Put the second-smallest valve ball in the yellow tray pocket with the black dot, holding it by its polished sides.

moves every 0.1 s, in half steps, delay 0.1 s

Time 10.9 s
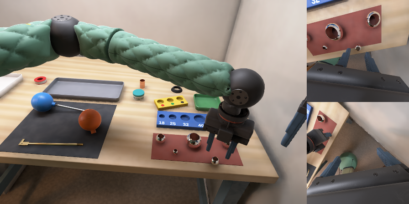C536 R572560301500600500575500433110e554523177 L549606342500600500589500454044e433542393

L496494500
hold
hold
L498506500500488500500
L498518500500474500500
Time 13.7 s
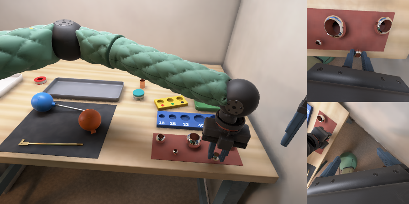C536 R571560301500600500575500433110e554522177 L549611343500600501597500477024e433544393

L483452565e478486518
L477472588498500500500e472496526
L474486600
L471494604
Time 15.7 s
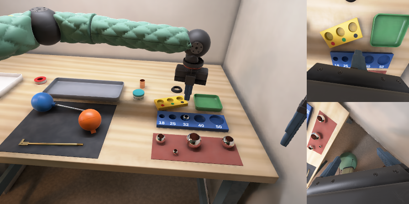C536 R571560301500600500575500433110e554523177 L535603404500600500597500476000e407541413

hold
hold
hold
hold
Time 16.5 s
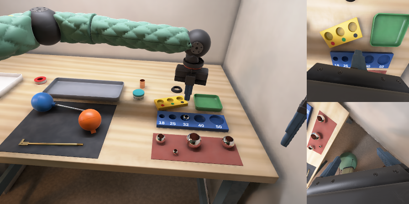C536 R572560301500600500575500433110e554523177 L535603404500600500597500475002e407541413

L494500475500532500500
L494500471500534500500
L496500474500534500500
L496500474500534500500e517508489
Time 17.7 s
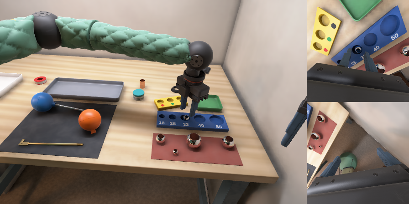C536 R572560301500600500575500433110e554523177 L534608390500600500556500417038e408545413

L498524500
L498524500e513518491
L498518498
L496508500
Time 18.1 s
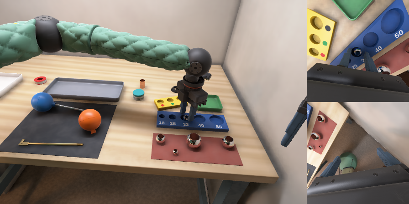C536 R572560301500600500575500433110e554523177 L534613389500600500551500414038e409547413

L496502500
hold
L496500500500500500497
hold
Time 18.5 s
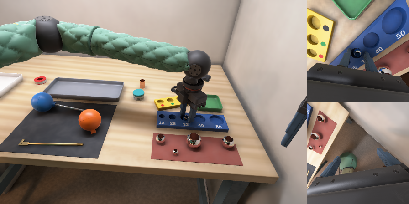C536 R572560301500600500575500433110e554523177 L534614389500600500551500414038e409548413

hold
L496500500500500500497
hold
L496500500500500500497
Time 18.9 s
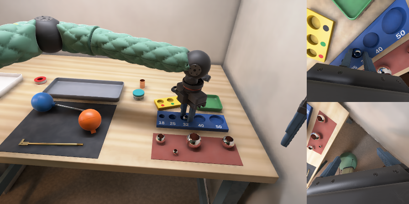C536 R572560301500600500575500433110e554523177 L534614389500600500551500414032e409548413

hold
L498500500500500500497
hold
L498500500500500500497
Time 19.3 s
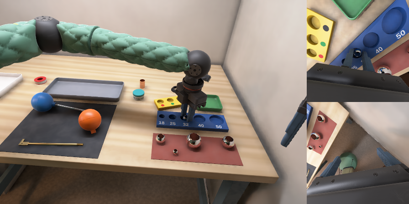C536 R572560301500600500575500433110e554523177 L534614389500600500551500414026e409548413

hold
L496500500500500500497
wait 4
L498482502
L498464504
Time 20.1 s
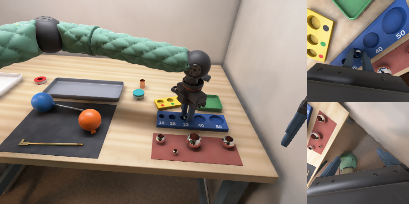C536 R572560301500600500575500433110e554523177 L534614389500600500551500414024e409548413

L495446518
L493444536
L491458567e498488500
L489482589e500498500
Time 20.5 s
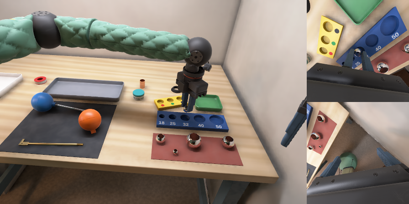C536 R572560301500600500575500433110e554523177 L533605395500600500551500414024e407544413

L488496597e500508500
L489504589e504516498
L490510575e508518497
L489516557
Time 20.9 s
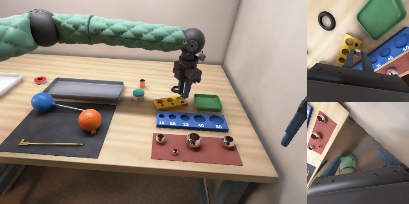C536 R572560301500600500575500433110e554524177 L532605414500600500551500414024e404543415

L493516536
R496498498 L494514522
hold
hold
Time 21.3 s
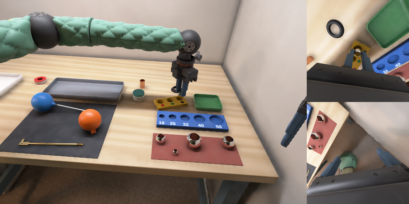C536 R572560301500600500575500433110e554523177 L531608421500600500551500414024e403546416

hold
hold
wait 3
L498498498
hold
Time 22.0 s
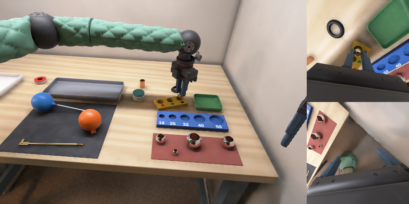C536 R572560301500600500575500433110e554523177 L531608421500600500551500414024e403546416

hold
hold
L496506500
L496516500
L496522500
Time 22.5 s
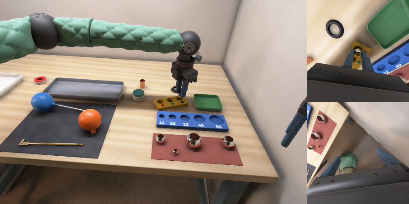C536 R572560301500600500575500433110e554523177 L531610421500600500551500414024e403546416

L498518500
L498510500500502498500
L498504500
L496500500
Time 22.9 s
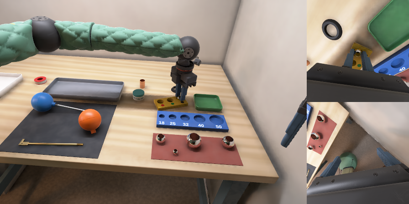C536 R572560301500600500575500433110e554523177 L531614421500600500550500413024e403549416

hold
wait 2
L498496500500500500513
hold
hold
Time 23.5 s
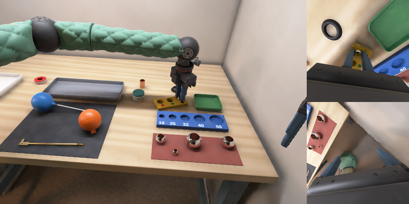C536 R572560301500600500575500433110e554523177 L531614421500600500550500413024e403549416

hold
hold
hold
L496486500
L496466500
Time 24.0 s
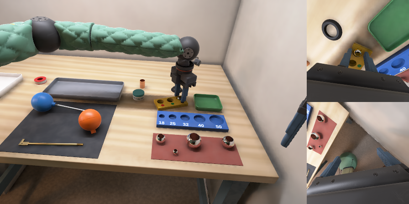C536 R572560301500600500575500433110e554523177 L531614421500600500550500413037e403549416

L496436500500500500513e519476489
L498408498e517460487
L498398498500500500525e521458486
L496410498e521466486
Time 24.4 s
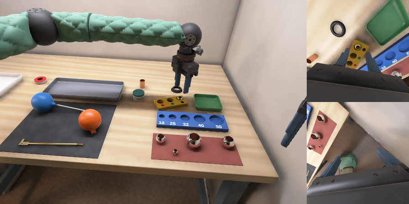C536 R572560301500600500575500433110e554523177 L531600421500600500550500413060e403543416

L496430500
R498496502 L498452502
L498474502
hold
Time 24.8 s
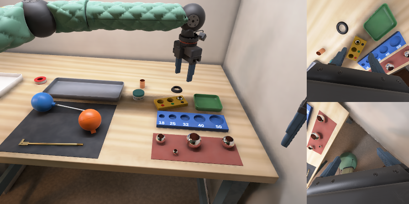C536 R572560301500600500575500433110e554523177 L531587421500600500550500413065e403536415

L496494500
hold
hold
hold
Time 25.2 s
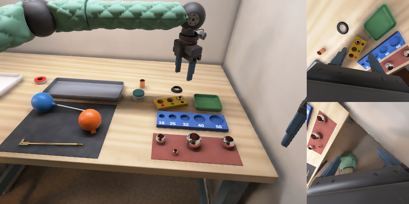C536 R572560301500600500575500433110e554523177 L531587421500600500550500413065e403535415

hold
hold
hold
hold
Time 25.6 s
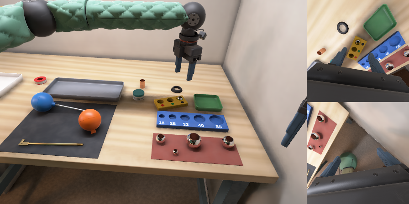C536 R572560301500600500575500433110e554523177 L531587421500600500550500413065e403535415

done
